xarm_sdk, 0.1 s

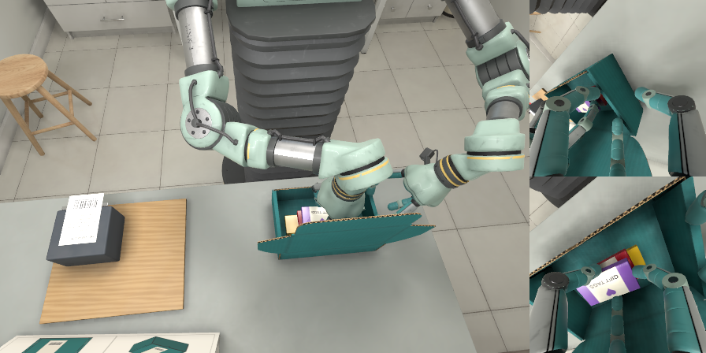R 493 40 60, 0 0 -100, 87 50 0, 52, tips 0 -35 147, 27 16 146, -31 17 147. L 485 161 77, 0 -48 -88, -1 88 -48, 58, tips 0 37 146, 32 -19 147, -32 -19 147. Base. Camera 708 -139 697, -46 5 -89, 10 100 1
right.set_servo_cartesian([493.0, 40.4, 60.3, -179.9, 0.0, 120.0])
right.set_gripper_position(310)
right.move_thumb(0.0, -35.1, 146.5)
right.move_index(27.2, 16.1, 146.1)
right.move_middle(-30.7, 16.7, 146.5)
left.set_servo_cartesian([484.7, 160.8, 76.7, -151.2, 0.0, -179.6])
left.set_gripper_position(347)
left.move_thumb(0.0, 36.7, 146.4)
left.move_index(31.6, -19.0, 147.1)
left.move_middle(-32.3, -18.9, 146.9)
base.move(0.0, 0.0, 0.0)

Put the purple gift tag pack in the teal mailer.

right.set_servo_cartesian([493.4, 40.7, 46.8, -180.2, 0.0, 120.0])
right.set_gripper_position(221)
right.move_thumb(0.0, -27.1, 144.5)
right.move_index(21.3, 12.1, 144.1)
right.move_middle(-22.7, 9.8, 143.5)
left.set_servo_cartesian([484.5, 161.4, 71.0, -152.1, 0.1, -179.6])
left.set_gripper_position(333)
left.move_thumb(0.0, 36.8, 146.3)
left.move_index(30.0, -14.0, 147.3)
left.move_middle(-32.8, -17.6, 146.5)
base.move(0.0, -0.1, 0.0)
